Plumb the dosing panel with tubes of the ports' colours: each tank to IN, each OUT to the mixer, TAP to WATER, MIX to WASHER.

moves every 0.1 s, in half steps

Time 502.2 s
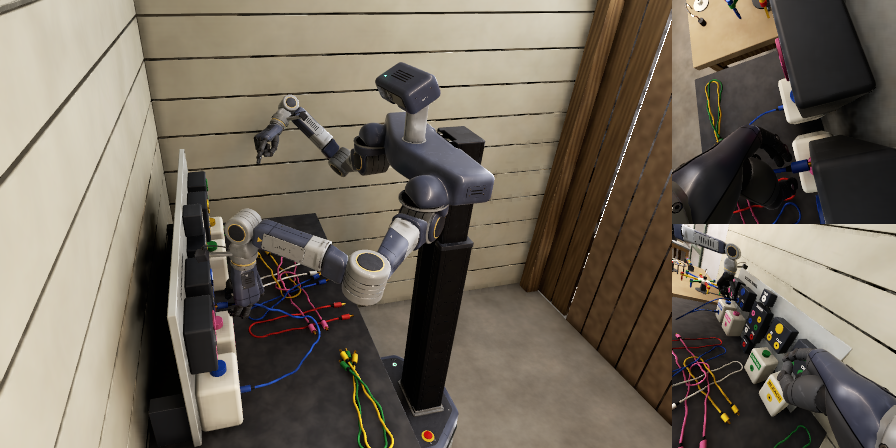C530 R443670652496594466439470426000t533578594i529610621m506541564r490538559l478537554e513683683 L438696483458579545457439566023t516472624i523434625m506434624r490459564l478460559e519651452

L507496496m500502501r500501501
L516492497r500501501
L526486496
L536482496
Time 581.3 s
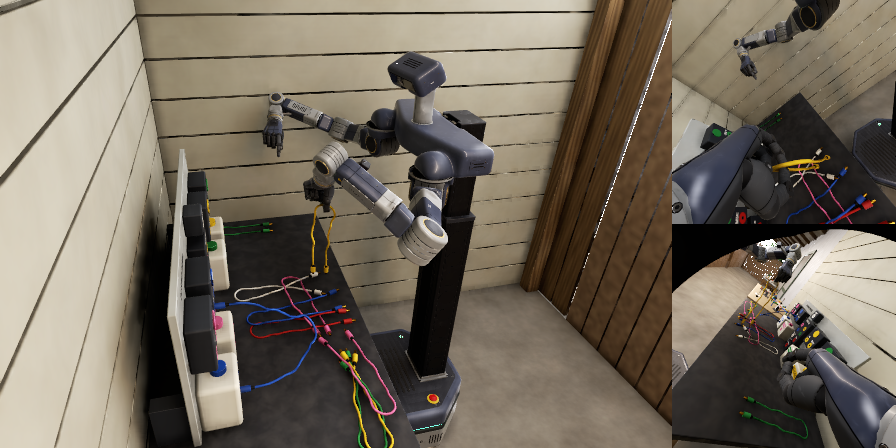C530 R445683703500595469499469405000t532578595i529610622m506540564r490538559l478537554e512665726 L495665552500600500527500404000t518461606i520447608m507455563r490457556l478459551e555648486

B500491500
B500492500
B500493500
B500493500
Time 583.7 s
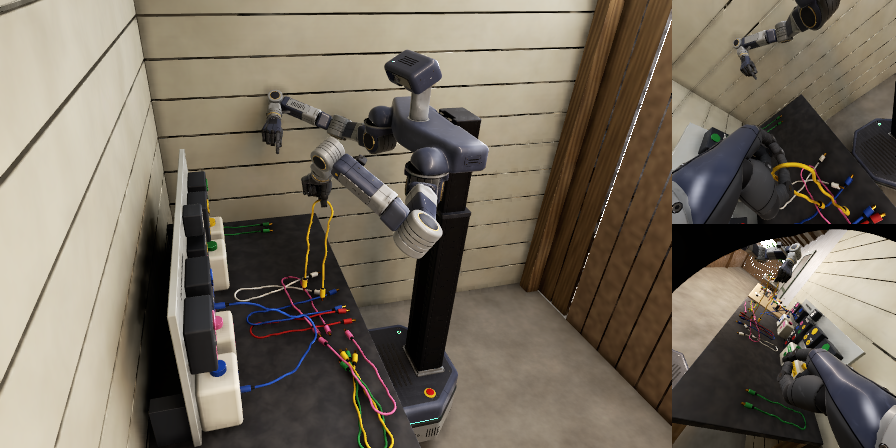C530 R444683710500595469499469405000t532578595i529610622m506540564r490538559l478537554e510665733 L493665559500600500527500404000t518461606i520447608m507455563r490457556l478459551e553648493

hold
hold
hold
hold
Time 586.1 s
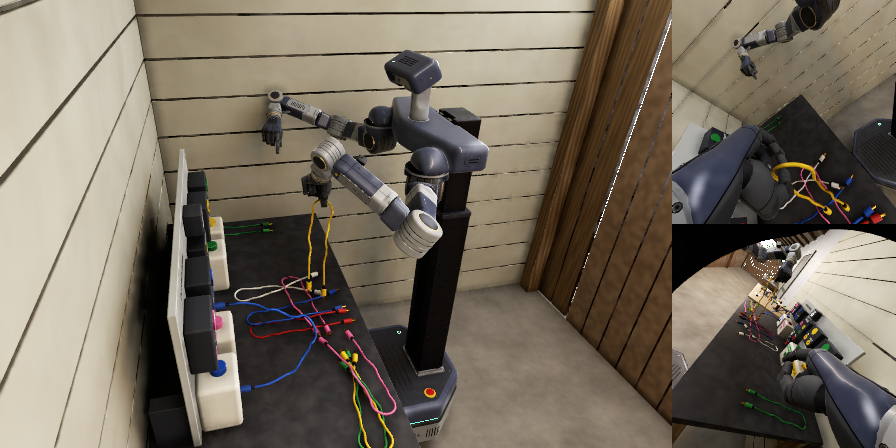C530 R444683710500595469499469405000t532578595i529610622m506540564r490538559l478537554e510665733 L493665559500600500527500404000t518461606i520447608m507455563r490457556l478459551e553648493

hold
hold
hold
hold
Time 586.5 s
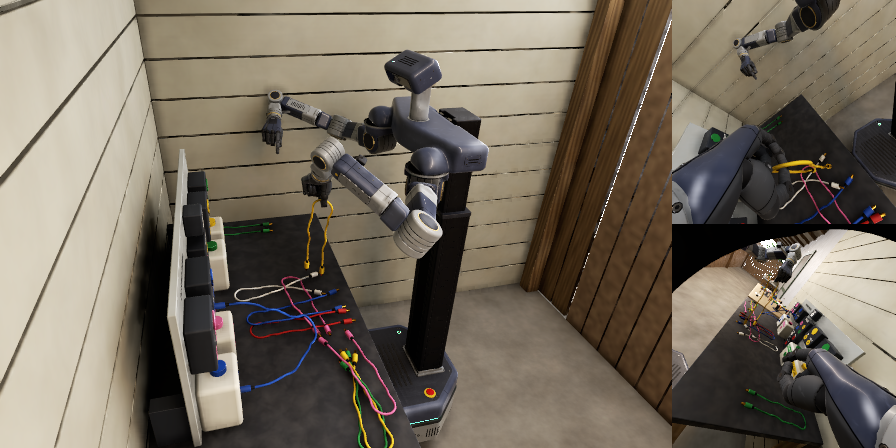C530 R444683710500595469499469405000t532578595i529610622m506540564r490538559l478537554e510665733 L493665559500600500527500404000t518461606i520447608m507455563r490457556l478459551e553648493

hold
hold
hold
hold
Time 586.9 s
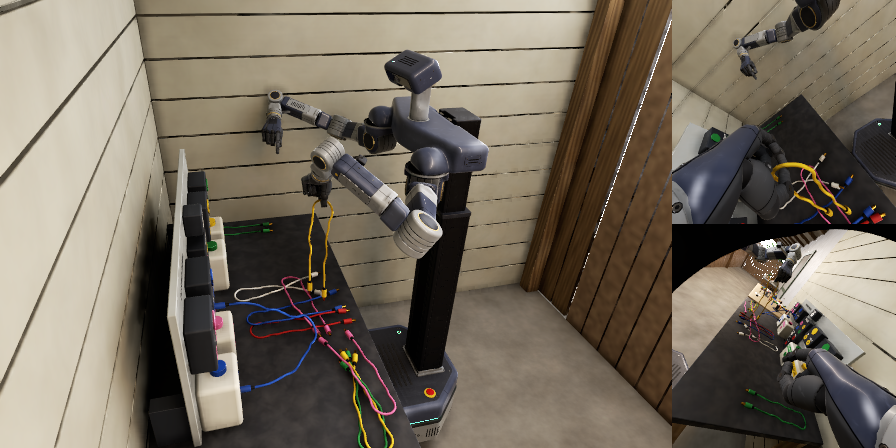C530 R444683710500595469499469405000t532578595i529610622m506540564r490538559l478537554e510665733 L493665559500600500527500404000t518461606i520447608m507455563r490457556l478459551e553648493

hold
hold
hold
hold
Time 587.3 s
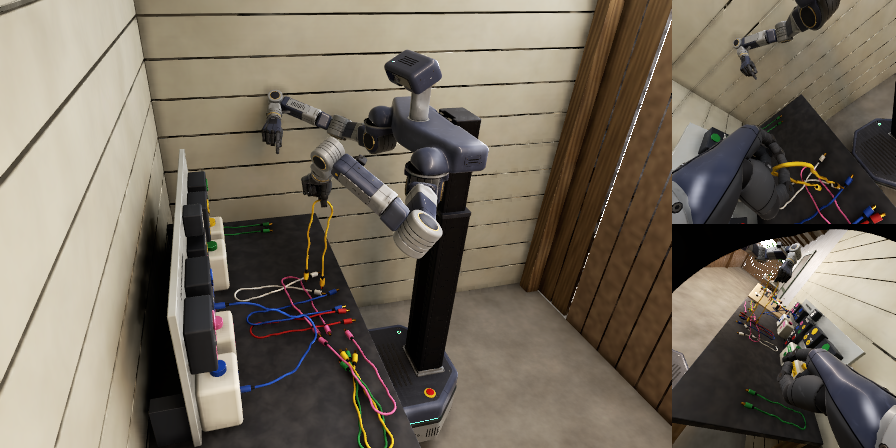C530 R444683710500595469499469405000t532578595i529610622m506540564r490538559l478537554e510665733 L493665559500600500527500404000t518461606i520447608m507455563r490457556l478459551e553648493

hold
hold
hold
hold
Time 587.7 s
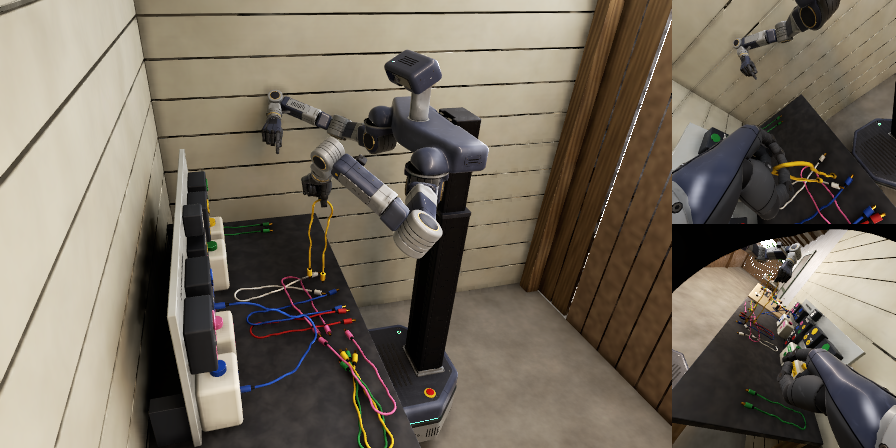C530 R444683710500595469499469405000t532578595i529610622m506540564r490538559l478537554e510665733 L493665559500600500527500404000t518461606i520447608m507455563r490457556l478459551e553648493

hold
hold
hold
hold
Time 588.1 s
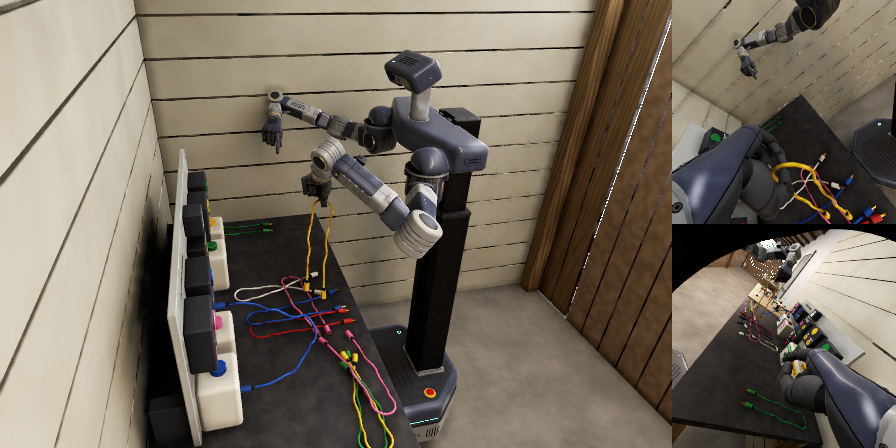C530 R444683710500595469499469405000t532578595i529610622m506540564r490538559l478537554e510665733 L493665559500600500527500404000t518461606i520447608m507455563r490457556l478459551e553648493

hold
hold
hold
hold
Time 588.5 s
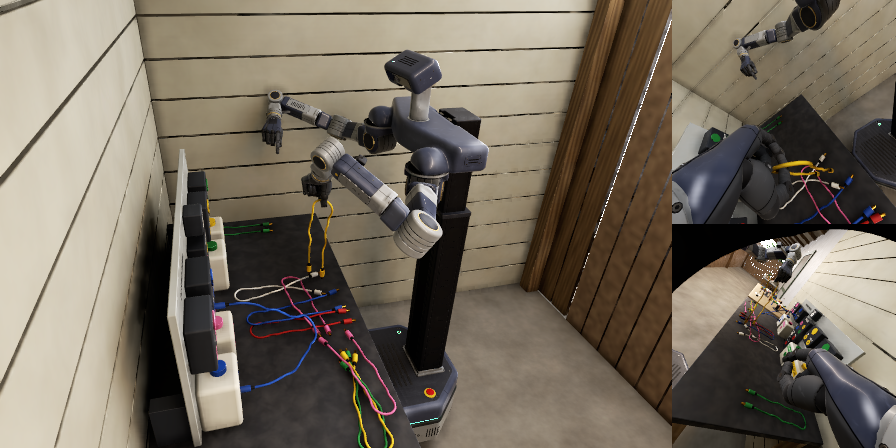C530 R444683710500595469499469405000t532578595i529610622m506540564r490538559l478537554e510665733 L493665559500600500527500404000t518461606i520447608m507455563r490457556l478459551e553648493

hold
hold
hold
hold
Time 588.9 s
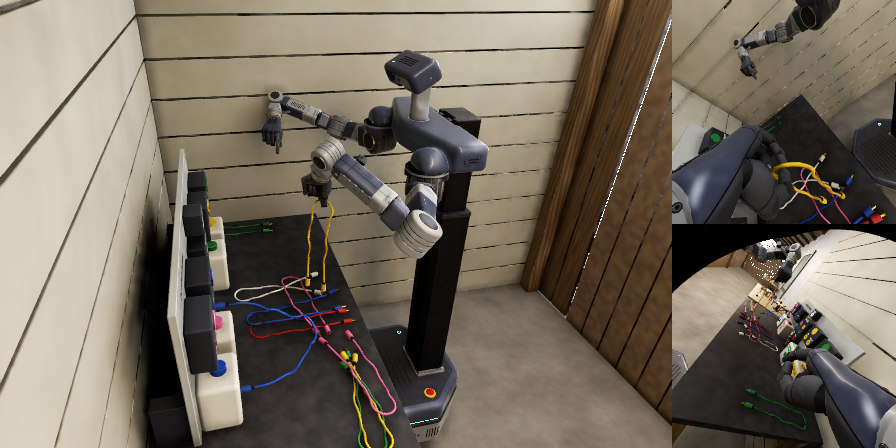C530 R444683710500595469499469405000t532578595i529610622m506540564r490538559l478537554e510665733 L493665559500600500527500404000t518461606i520447608m507455563r490457556l478459551e553648493

hold
hold
hold
hold
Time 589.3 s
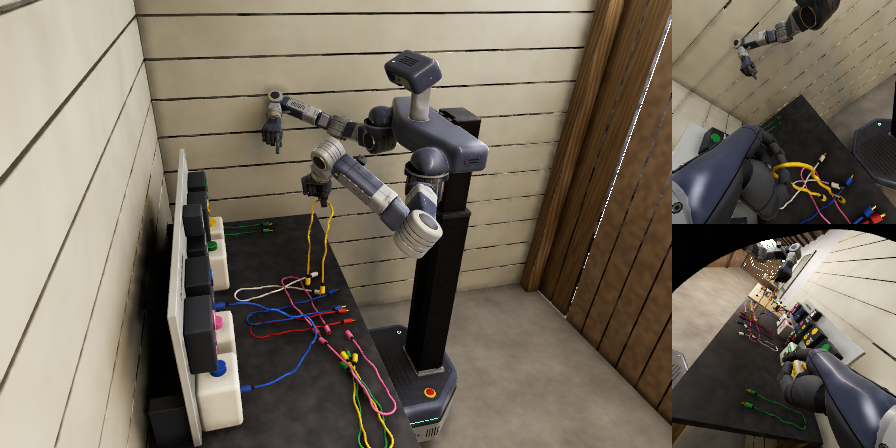C530 R444683710500595469499469405000t532578595i529610622m506540564r490538559l478537554e510665733 L493665559500600500527500404000t518461606i520447608m507455563r490457556l478459551e553648493

hold
hold
hold
hold
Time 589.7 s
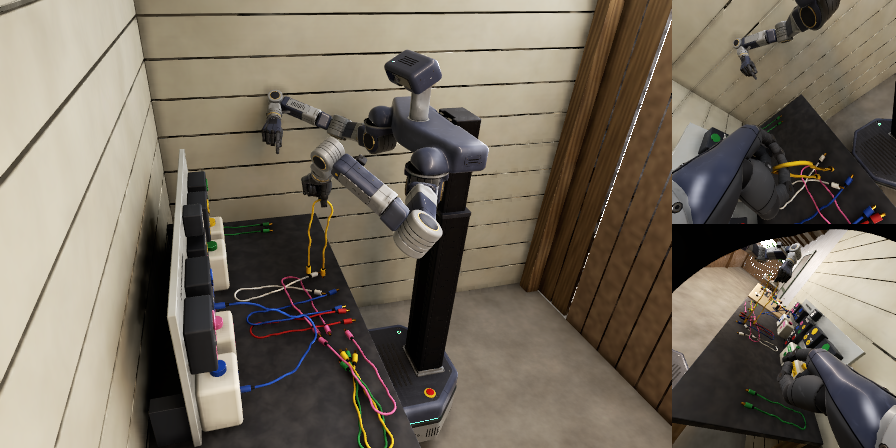C530 R444683710500595469499469405000t532578595i529610622m506540564r490538559l478537554e510665733 L493665559500600500527500404000t518461606i520447608m507455563r490457556l478459551e553648493

hold
hold
hold
hold
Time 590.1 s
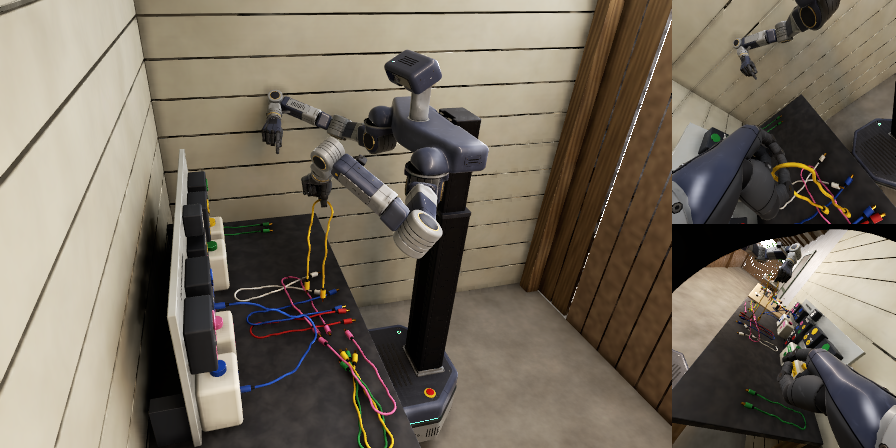C530 R444683710500595469499469405000t532578595i529610622m506540564r490538559l478537554e510665733 L493665559500600500527500404000t518461606i520447608m507455563r490457556l478459551e553648493

hold
hold
hold
hold
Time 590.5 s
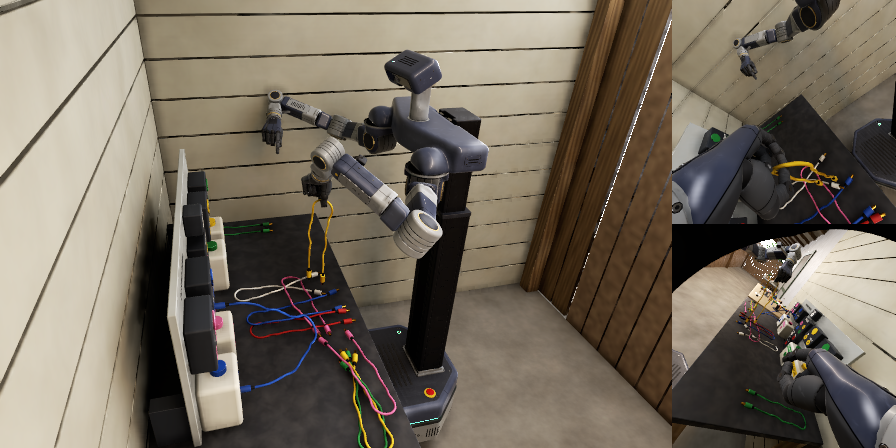C530 R444683710500595469499469405000t532578595i529610622m506540564r490538559l478537554e510665733 L493665559500600500527500404000t518461606i520447608m507455563r490457556l478459551e553648493

hold
hold
hold
hold
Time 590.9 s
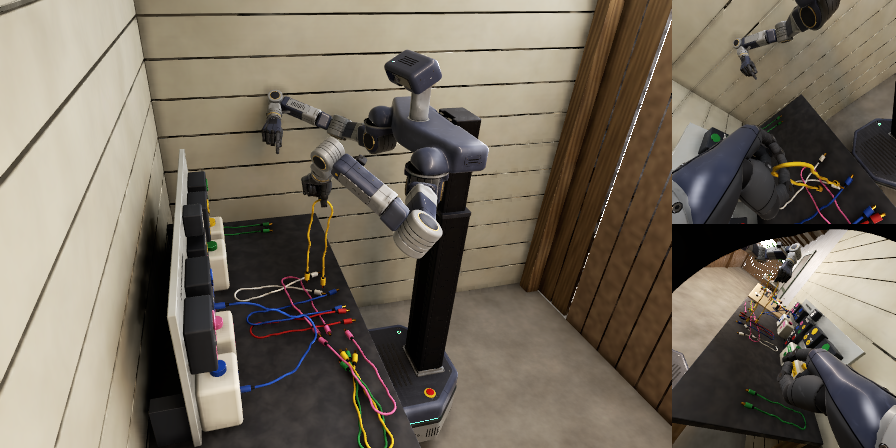C530 R444683710500595469499469405000t532578595i529610622m506540564r490538559l478537554e510665733 L493665559500600500527500404000t518461606i520447608m507455563r490457556l478459551e553648493

hold
hold
hold
hold
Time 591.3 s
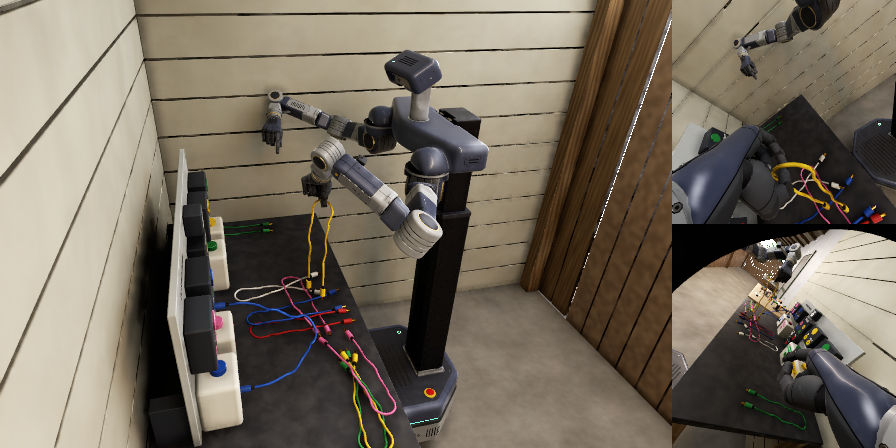C530 R444683710500595469499469405000t532578595i529610622m506540564r490538559l478537554e510665733 L493665559500600500527500404000t518461606i520447608m507455563r490457556l478459551e553648493

hold
hold
hold
hold
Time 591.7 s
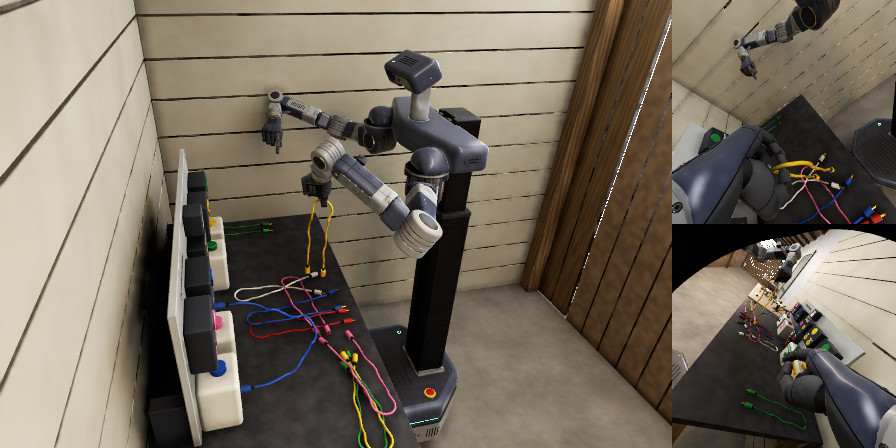C530 R444683710500595469499469405000t532578595i529610622m506540564r490538559l478537554e510665733 L493665559500600500527500404000t518461606i520447608m507455563r490457556l478459551e553648493

hold
hold
hold
hold
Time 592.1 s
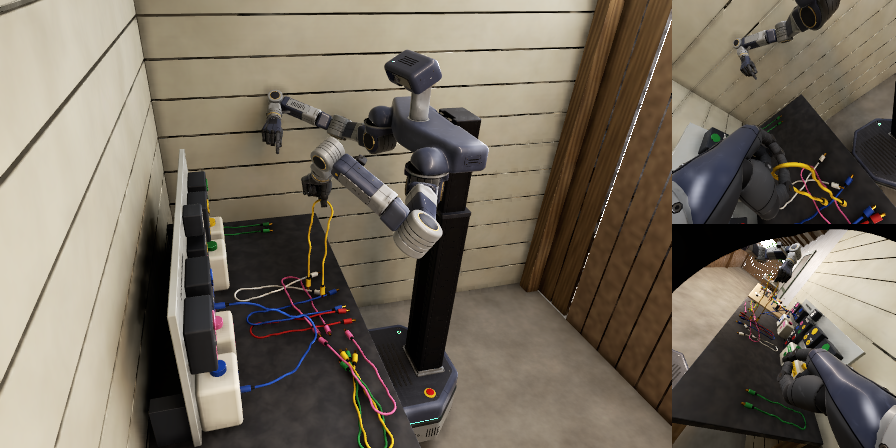C530 R444683710500595469499469405000t532578595i529610622m506540564r490538559l478537554e510665733 L493665559500600500527500404000t518461606i520447608m507455563r490457556l478459551e553648493

hold
hold
hold
hold
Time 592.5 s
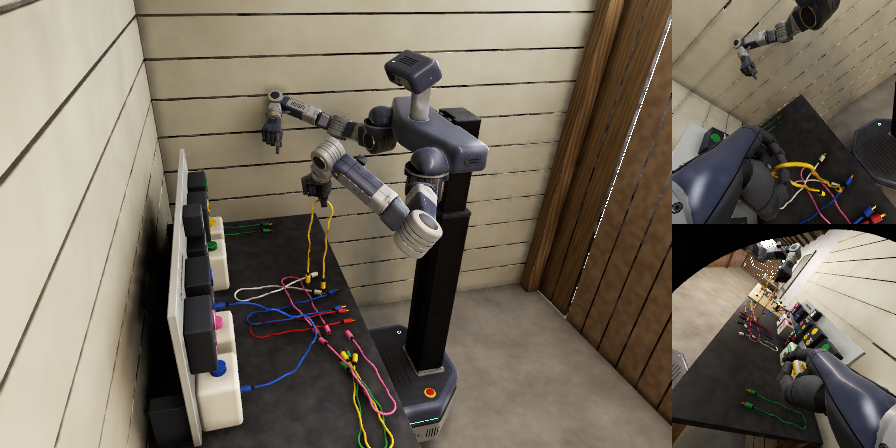C530 R444683710500595469499469405000t532578595i529610622m506540564r490538559l478537554e510665733 L493665559500600500527500404000t518461606i520447608m507455563r490457556l478459551e553648493

hold
hold
hold
hold
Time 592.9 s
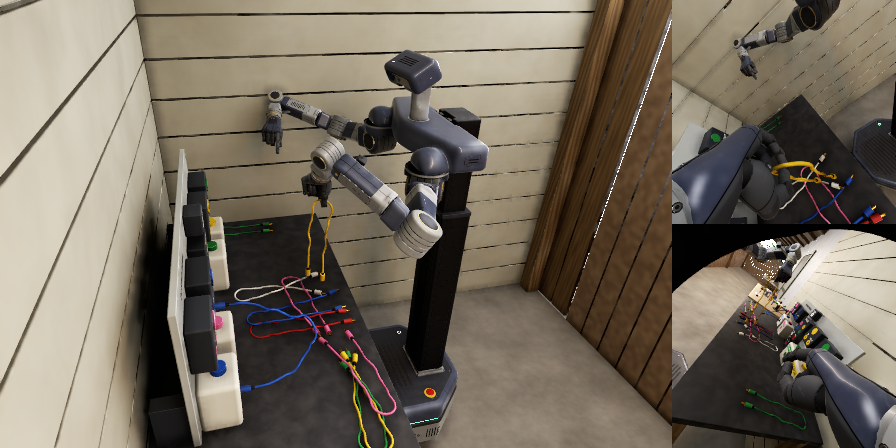C530 R444683710500595469499469405000t532578595i529610622m506540564r490538559l478537554e510665733 L493665559500600500527500404000t518461606i520447608m507455563r490457556l478459551e553648493

hold
hold
hold
hold
